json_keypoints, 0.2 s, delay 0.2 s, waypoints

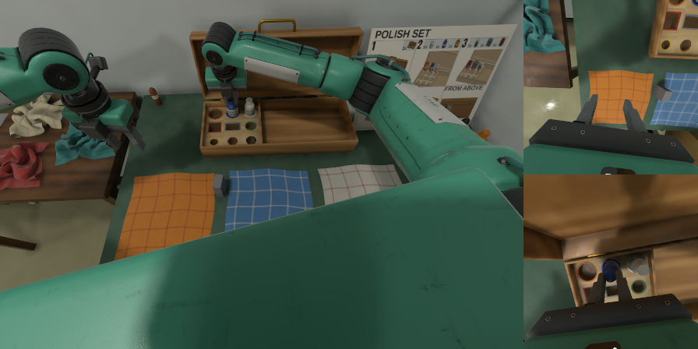R 674 -63 879, 17 -4 -98, -21 -98 0, 20. L 492 204 980, 0 1 -100, -34 -94 -1, 48. Base. Head -15 62. Camera 118 -16 1408, 45 -12 -89, -26 -97 0
{"right": {"points": [653.3, -58.8, 997.5, 678.3, -43.9, 879.4, 669.9, -82.7, 879.4]}, "left": {"points": [492.3, 203.4, 1100.4, 480.7, 172.1, 980.2, 504.0, 236.3, 980.7]}, "base": [0.0, 0.0, 0.000], "head": [-0.263, 1.083]}

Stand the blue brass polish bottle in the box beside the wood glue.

{"right": {"points": [653.1, -59.7, 990.7, 675.6, -54.5, 872.5, 671.4, -74.1, 872.5]}, "left": {"points": [492.2, 202.5, 1100.6, 480.7, 171.3, 980.3, 504.0, 235.5, 980.9]}, "head": [-0.264, 1.079]}
